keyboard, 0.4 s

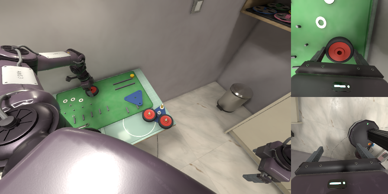R 407 503 49, -1 100 0, -70 0 -71, 110. L -391 650 528, 0 100 0, -25 0 97, 89. Base. Head 30 54. Camera 1475, 0 81 59, 100 0 0

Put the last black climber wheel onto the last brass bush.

L> d5 r40 x10
